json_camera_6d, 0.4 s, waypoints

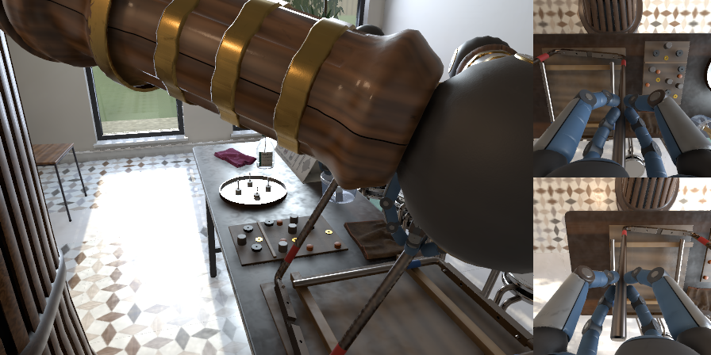R 243 104 649, -20 92 34, 48 -21 85, 21, tips 0 -21 177, 18 0 176, 0 20 176, -22 -1 177. L 155 -24 940, -20 92 35, -85 -34 40, 16, tips 0 17 177, 19 0 176, 1 -18 176, -19 1 177. Base. Camera 685, 1 -92 -40
{"right": {"position": [0.243, 0.104, 0.649], "rotation": [-0.852, -0.336, 0.401, 0.483, -0.211, 0.850], "gripper": 0.021, "thumb": [0.000, -0.021, 0.177], "index": [0.018, 0.000, 0.176], "middle": [0.000, 0.020, 0.176], "ring": [-0.022, -0.001, 0.177]}, "left": {"position": [0.155, -0.024, 0.940], "rotation": [-0.484, 0.214, -0.848, -0.851, -0.340, 0.400], "gripper": 0.016, "thumb": [0.000, 0.017, 0.177], "index": [0.019, 0.000, 0.176], "middle": [0.001, -0.018, 0.176], "ring": [-0.019, 0.001, 0.177]}, "base": [0.000, 0.000, 0.000]}

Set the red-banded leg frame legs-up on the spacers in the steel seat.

{"right": {"position": [0.172, 0.084, 0.620], "rotation": [-0.863, -0.277, 0.422, 0.492, -0.273, 0.827], "gripper": 0.017, "thumb": [0.000, -0.019, 0.177], "index": [0.017, 0.000, 0.176], "middle": [0.000, 0.018, 0.176], "ring": [-0.018, 0.000, 0.176]}, "left": {"position": [0.084, -0.046, 0.910], "rotation": [-0.489, 0.277, -0.827, -0.865, -0.273, 0.420], "gripper": 0.016, "thumb": [0.000, 0.018, 0.177], "index": [0.018, 0.000, 0.176], "middle": [0.000, -0.018, 0.176], "ring": [-0.019, 0.000, 0.176]}, "base": [0.000, 0.000, 0.000]}
